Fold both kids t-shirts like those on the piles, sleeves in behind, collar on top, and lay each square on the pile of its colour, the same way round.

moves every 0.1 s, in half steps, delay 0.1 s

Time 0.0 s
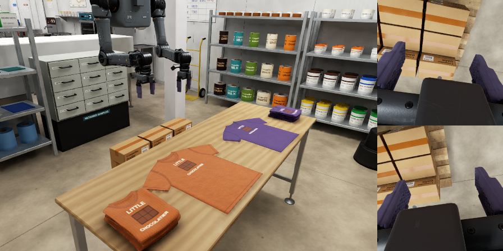C523 R434614622500600500440500420094e364569679 L490620679500600500440500420094e448565759

hold
B502498496
B507493487
B514486474
B520479461
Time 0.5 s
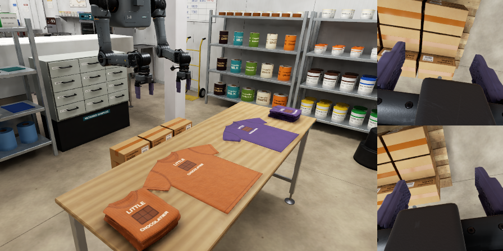C523 R431615619500600500437500422094e363569678 L489620674500600500437500422094e448565756

B525472450
B530467442
B533463435
B535461429
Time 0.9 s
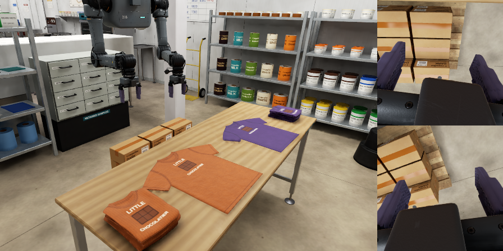C523 R412615596500600500426500433094e356569667 L478620641500600500425500433094e451565731

B536460427
B536459427
B535460430
B532463434
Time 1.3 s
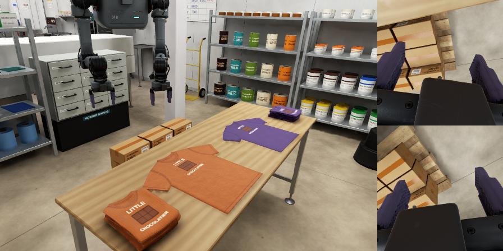C523 R380614570500600500412500452094e342569652 L455620599500600500412500452094e449565694

B529468441
B525473451
B520479462
B514485473
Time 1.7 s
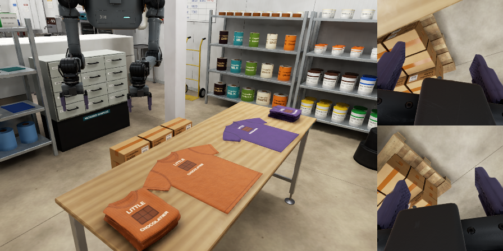C523 R352614556500600500405500467094e328569643 L431620571500600500405500468094e441565664

B507493486
hold
hold
hold
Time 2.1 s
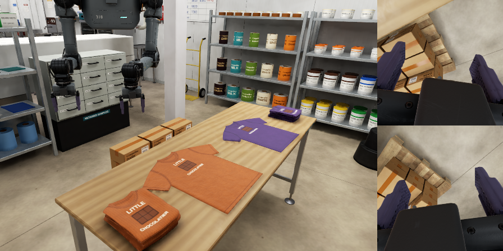C523 R346614554500600500404500471094e323569641 L425620566500600500404500471094e437565656

hold
hold
hold
R531490494497496497497 L518488501497496497497
R565480488494490497500 L538476504496490496494
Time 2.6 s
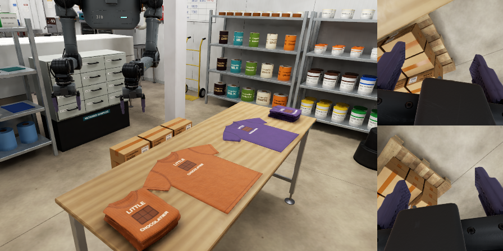C523 R347614554500600500404500471094e323569641 L425620566500600500404500471094e438565656

R579476485493488496494 L548472505494488497500
R572476486494488494492 L544474504494488497500
R572476486494488494500 L543476505494488494493
R575476486493488496500 L544474504494488494495
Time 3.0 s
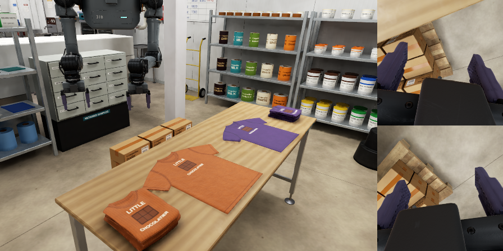C523 R362610551503600496407501463094e327568636 L434614567502600496407501463088e441566659

R575478486493490496495 L544472504496490496500
R573478485494490494494 L544474504496490496497
R573476485493488493500 L544474504493488496500
R572476486493488493497 L544474504493488496497
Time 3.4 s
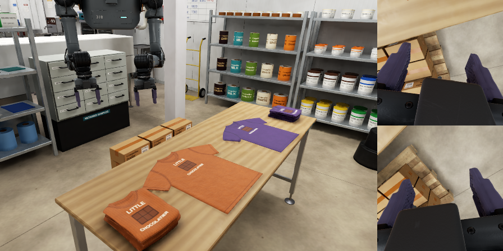C523 R378604547507599491411502455080e332567631 L444608568507599492411502455080e446567662

R572476486494488494500 L543474505496488496500
R573476485493490496500 L542472502496488496500
R575476486493490496500 L542472502494490494500
R572478486494488494495 L544474504494490494495
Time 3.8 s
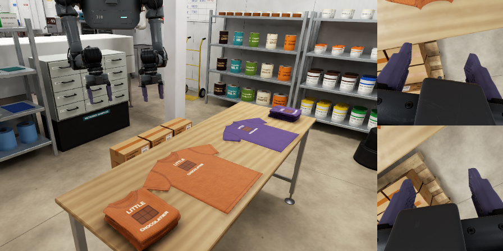C523 R395599544512598486415503447077e339565625 L454602569511599488415503447077e450567664

R573478485494488494500 L544474504493488496500
R573476485491488494497 L544474504494488497497
R573476485491488494500 L544474504496490496500
R568478488494490494500 L541476504496490496500
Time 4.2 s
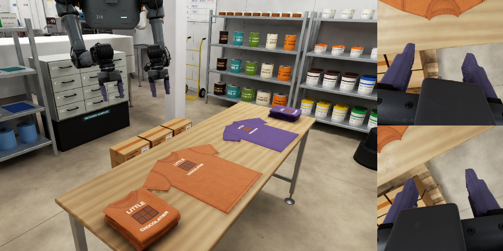C523 R411594540517597482420503440069e347561619 L463596569515598485420503440069e455567665

R541486492 L523484502497494497500
L507496501499498499500
R500500500
R500500500
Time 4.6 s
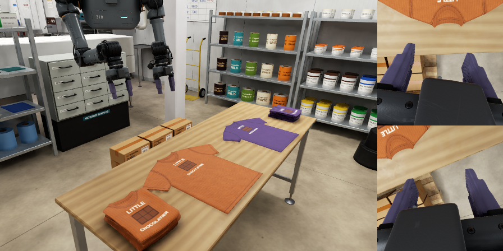C523 R420591538520596481423503436069e352558616 L469593570518597483423503436069e457566666

R517494497499496499497 L510494501499498499497
R547486489494492497500e521482476 L525482502497492497500
R571478488493490496500 L541474504494488497500
R573476485494488494500 L545472502493488496500
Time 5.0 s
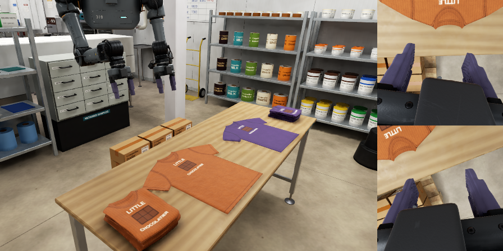C523 R426590537521595480425503434069e354557613 L472591570519597482425503434069e459566666

R575476486494488494495 L544474504494490494500
R573476485493490496500 L545472502494490494495
R573476485493490496497 L544472504494488497492
R572476486493488493500e532454464 L543474505494488497500
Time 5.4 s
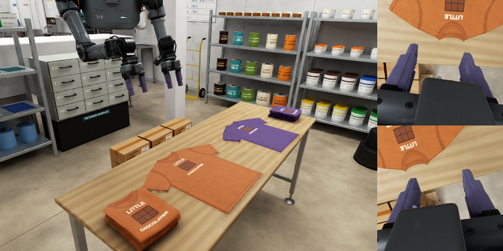C523 R442584534526594477431502427061e362549606 L482585571524595479431502428061e463565666

R573476487493488493497e531450463 L542474502494488494497
R570476485494488494500e536446465 L542474502494490494500
R555482489496492496500e529456475 L535480504496492496500
R525490494497496497500 L516490501
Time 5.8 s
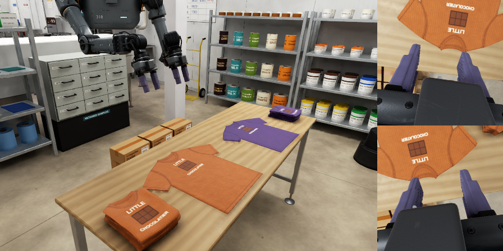C523 R458579531532591475438500421055e370538599 L491579571529593478438500422055e467564667

hold
hold
hold
R500502500 L500502500
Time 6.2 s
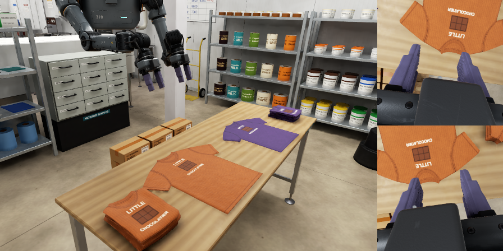C523 R462578530534591474440500420055e371535597 L493578572530593477439500421055e468563666

R500506500e500506500 L500508500e496508499
R500514500e500514500 L500514500e496516499
R500520500e500522500 L499520501e499522499
R500526500e500528500 L500526500e500528500
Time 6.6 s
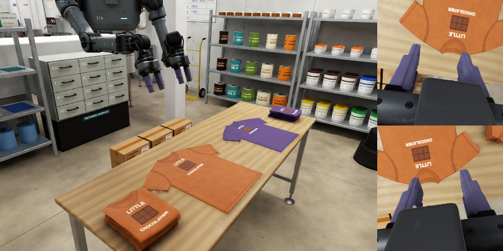C523 R462580530534591474439500420055e371537597 L493580572530593477439500421055e467565666

R500532500e500534500 L500532500e500534500
R500538500e500538500 L500538500e500538500
R500544500e500540500 L500544500e500540503
R500550500e499542499 L500552500e499540504
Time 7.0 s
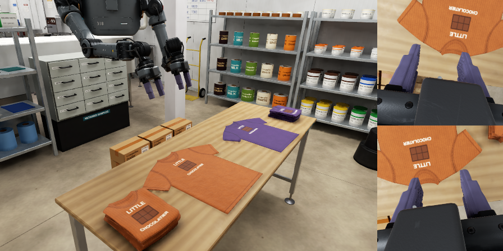C523 R462588530534591474439500420055e371544597 L493588572530593477439500421055e467572666

R499548501e499542499 L500548500e500540503
R500542500e500540500 L499540501e500540500
R500540500e501540501 L500538500e500540500
R500540500e500540500 L500540500e500540500
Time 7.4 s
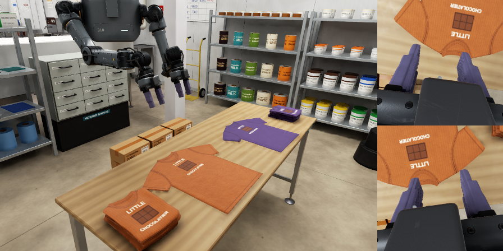C523 R462599530534591474439500420055e371553597 L493598572530593477439500421055e467581667

R500540500e500540500 L500542500e500540500
R500536500e500540500 L500538500e500540500
R500538500e500540500 L500538500e500540500
R500538500e500540500 L500538500e500540500
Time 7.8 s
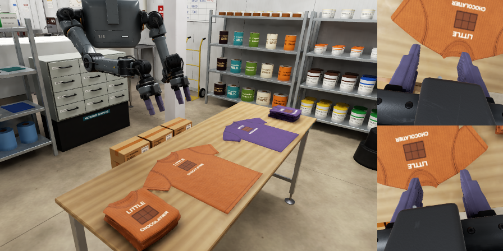C523 R462607530534591474440500420055e371562597 L493607572530593477439500421055e467590667

R500542500e500540500 L500540500e500540500
R500540500e500538500 L500538500e500540500
R500538500e500538500 L500538500e500540500
R500536500e500538500 L500538500e500540500
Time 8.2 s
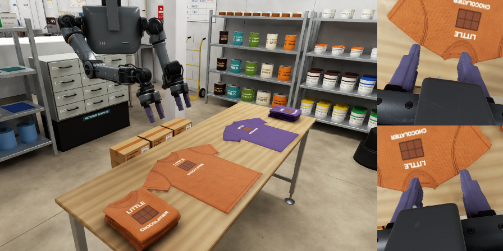C523 R462617530534591475439500420055e371571597 L493616572530593477439500421055e467599667

R500540500e500540500 L500542500e500540500
R500540500e500540500 L500540500e500540500
R500540500e500540500 L500538500e500540500
R500538500e501540501 L500536500e501540499
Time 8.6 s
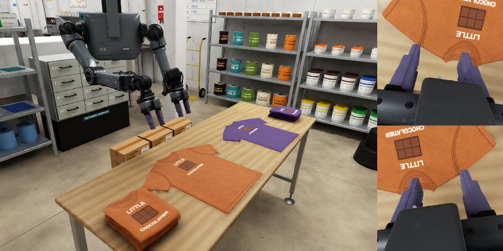C523 R462625530534591474439500420055e371580597 L493625572530593477439500421055e467608667

R500540500e500540500 L500540500e500540500
R500540500e500540500 L500542500e500540500
R500542500e500540500 L500542500e500540500
R500540500e500540500 L500540500e500540500
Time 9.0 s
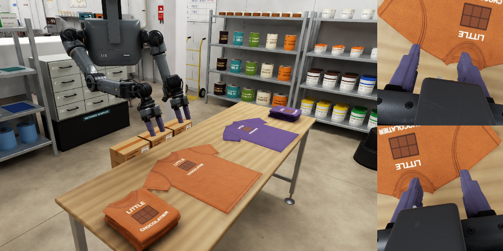C523 R462634530534591474439500420055e371589597 L493634572530593477439500421055e467617667

R500540500e500540500 L500540500e500540500
R500536500e500538500 L500538500e500540500
R500538500e500538500 L500538500e500540500
R500538500e500538500 L500538500e500540500
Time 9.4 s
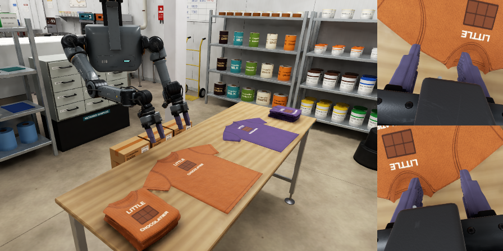C523 R462643530534591474439500420055e371598597 L493643572530593477439500421055e467626667

R500540500e500540500 L500538500e500540500
R500540500e500540500 L500540500e500540500
R500542500e500540500 L500542500e500540500
R500540500e500540500 L500540500e500540500
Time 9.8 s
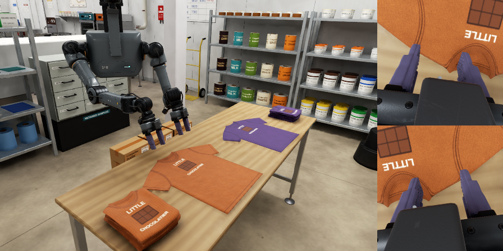C523 R462652530534591474439500420055e371607597 L493652572530593477439500421055e467635667

R500538500e500540500 L500538500e500540500
R500538500e501540501 L500538500e500540500
R500540500e501540501 L500540500e500540500
R500538500e500538500 L500538500e500540500
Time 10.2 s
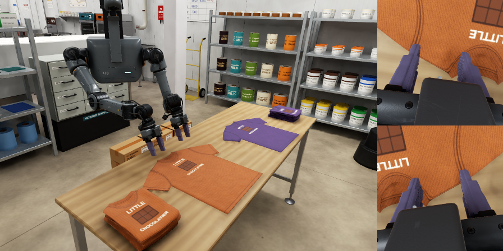C523 R462661530534591474439500420055e371616597 L493661572530593477439500421055e467644667

R500532500e501538499 L500532500e500538497
R500524500e501534499 L500524500e501536496
R500518500e503524500 L500518500e501524496
R500510500e501512501 L500512500e501512499
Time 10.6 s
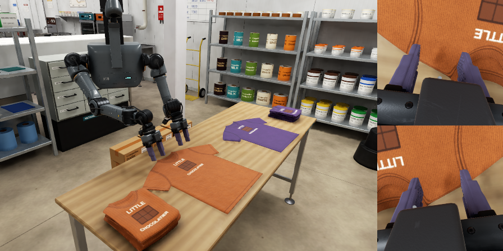C523 R462668530534591474439500420055e371624597 L493668572530593477439500421055e468653666

hold
R500502500
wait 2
R500502500
R500504500 L500502500
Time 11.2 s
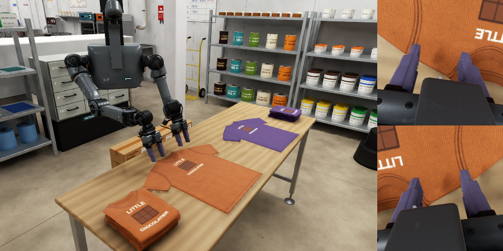C523 R462668530534591474439500420055e371626597 L493669572530593477439500421055e468654666

R500512500 L501512501
R501520501 L501522501
R501524501 L501526501
R501526501 L501524501
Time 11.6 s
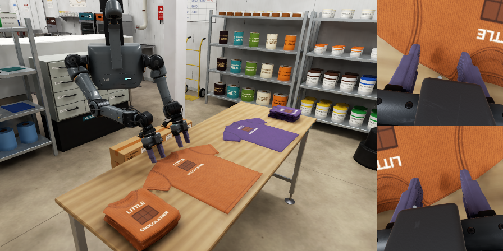C523 R462671530534591475439500420055e371626597 L494671572530593477439500421055e467654667

R501524501 L501524501
R501524501 L501524501
R501524501 L501524501
R500524500 L500524503500498503500
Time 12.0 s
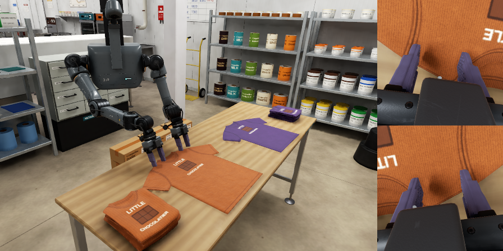C523 R462676530534591475439500420055e371626597 L494676572530593477439500421055e467655669

R500514500 L500514500
L499504499500500500500
hold
hold
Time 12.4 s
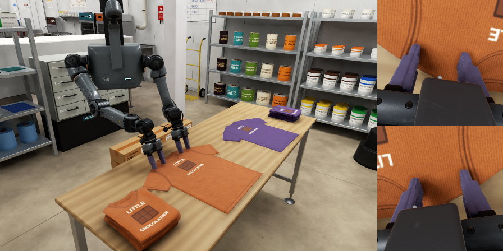C523 R462680530534591474439500420055e371626597 L494680572529593478440500420055e466655670

hold
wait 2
R501500501
hold
hold
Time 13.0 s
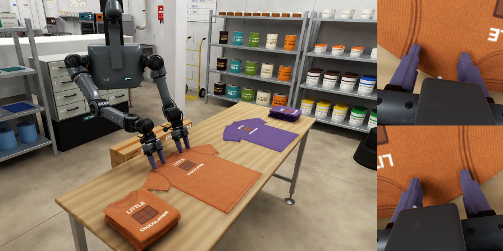C523 R462679530534591474439500420055e371626597 L494680572529593478440500420055e466655670

hold
R500502500 L500502500
R500504500 L500504500
R500504500
hold
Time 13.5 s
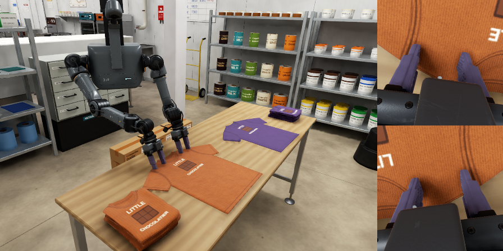C523 R462680531534591474439500420055e371626597 L494680572529593478440500420055e466655670

hold
R500502500 L500502500
R500504500 L500504500
hold
hold
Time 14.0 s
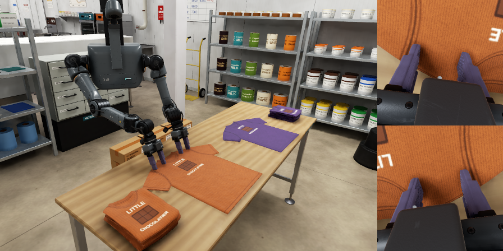C523 R462680530534591475439500420055e371626597 L494681572529593478440500420055e466655670

hold
hold
L501502501
hold
hold
R500504500 L499504501
R500506500 L499506501
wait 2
R490506507 L493506507
R482506513 L485506513
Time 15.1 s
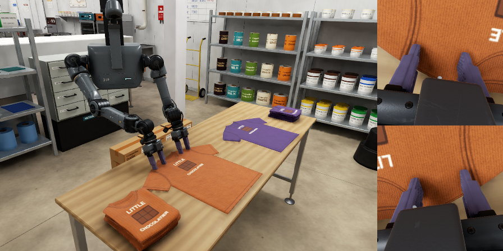C523 R463680530534590474440500420055e371626597 L494681572530593477440500420055e466655671

R479506516 L478506517
R478506517 L478506517
R478506517 L480506517
R478506517500500503500 L479506519
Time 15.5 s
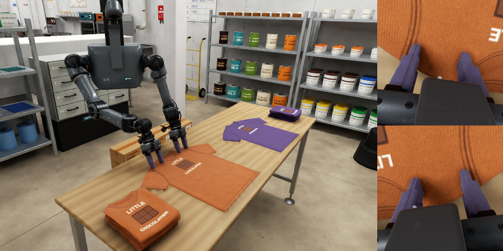C523 R459680533534590474440500420055e367631600 L491681575530593477440500420055e466656674

R478506517 L478506517
R479506516 L479504516
L486504512
R493506504
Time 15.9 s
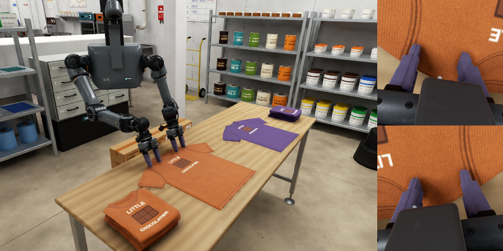C523 R455680536534591474440500420055e364636603 L487680578530593477440500420055e467656677

hold
hold
R487504507 L490504510
R478504515 L482506516
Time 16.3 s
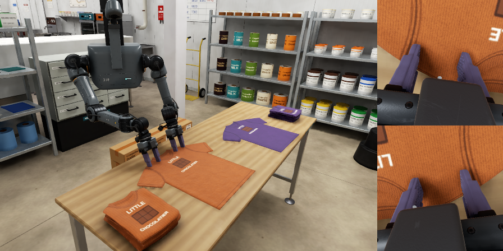C523 R455680536534591474440500420055e364637603 L486681578530593477440500420055e467656677

R475506520 L476506519
R476504519 L476504519
R478504517 L476504519
R476506516 L476506519
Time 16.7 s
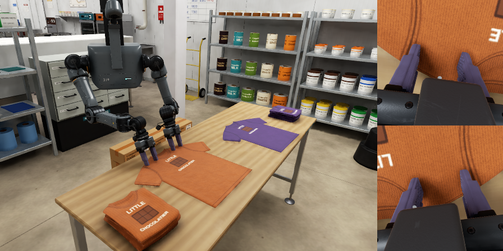C523 R450680540534591474440500420055e360641606 L482680581530593477440500420055e468655681

R475506517 L476506519
R476504519 L476504519
R476504519 L476506519
R476506519 L476506519
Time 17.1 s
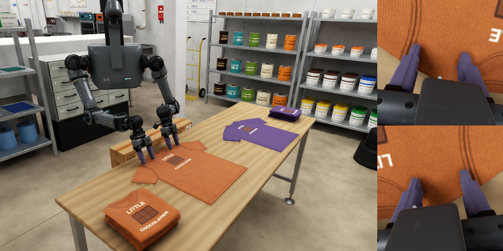C523 R446680543534591474440500420055e356645610 L477681585530593477440500420055e469655684

R476506516 L478504520
R476504516 L476504519
R475504517 L476506519
R476504519 L476506519
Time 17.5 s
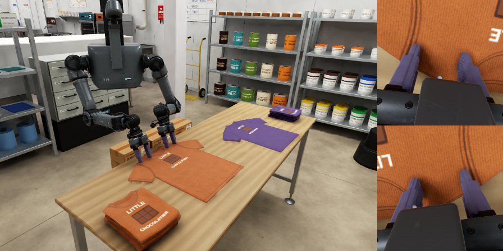C523 R441680547534591474440500420055e353648614 L473681588530593477440500420055e471654687

R476506519 L476504519
R476506519 L475506520
R475504517 L476506519
R476504516 L479504519
